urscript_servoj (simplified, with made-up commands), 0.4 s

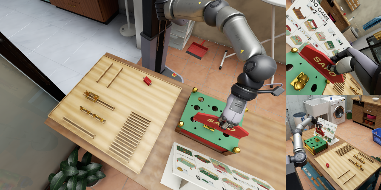R joints 111 1 -73 46 44 -61 34, 597 -472 262, 1 1 -100, 27 -96 0, 3, tips 12 31 104, 19 46 106, 5 47 105, -9 36 47. Torso joints 746. Base. Camera 511 -772 748, -35 33 -88, 72 69 -3
servoj([1.9433, 0.0229, -1.2799, 0.8103, 0.7687, -1.0635, 0.5873])
rq_move(246)
set_thumb([0.012, 0.031, 0.104])
set_index([0.019, 0.046, 0.106])
set_middle([0.005, 0.047, 0.105])
set_ring([-0.009, 0.036, 0.047])
set_torso([0.746])
set_base([0.000, 0.000, 0.0000])

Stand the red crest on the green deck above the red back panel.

servoj([1.8950, -0.0025, -1.2472, 0.8722, 0.7842, -0.9836, 0.5944])
rq_move(255)
set_thumb([0.015, 0.049, 0.097])
set_index([0.017, 0.036, 0.102])
set_middle([0.004, 0.041, 0.102])
set_base([0.000, 0.000, -0.0002])
